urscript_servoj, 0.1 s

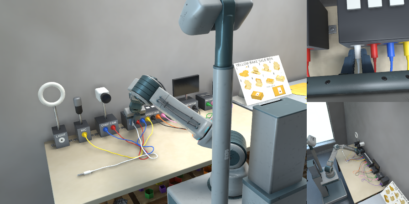R joints -50 53 -56 90 64 36 -30, 718 152 56, 50 2 -87, 2 -100 -1, 13. Torso joints 420. Base. Camera -634 593 703, 86 -37 -35, -41 -91 -6
servoj([-0.8684, 0.9249, -0.9773, 1.5650, 1.1210, 0.6337, -0.5251])
rq_move(226)
set_torso([0.420])
set_base([0.000, 0.000, 0.0000])

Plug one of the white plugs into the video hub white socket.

servoj([-0.8742, 0.9284, -0.9844, 1.5642, 1.1117, 0.6393, -0.5165])
rq_move(191)
set_base([0.000, 0.000, 0.0001])
